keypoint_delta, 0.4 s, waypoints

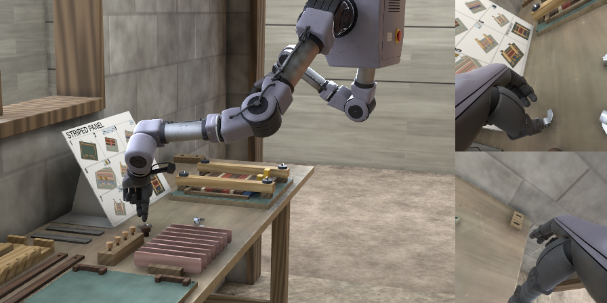R 137 360 2605, 0 100 0, -88 0 47, 96, tips 15 -12 123, 26 105 124, 5 106 125, -16 106 122, -40 102 103. L -227 555 1839, 0 100 0, 21 0 -98, 30, tips 15 -24 125, 22 -69 125, 5 -69 125, -11 -40 66, -27 -38 59. Base. Camera 597, 0 20 98, 100 -1 0

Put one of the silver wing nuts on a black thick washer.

R499500500t500500500i500500500r500500500 L502514504499501505501501496i500500500m500500500r500500500l500500500 B500500500
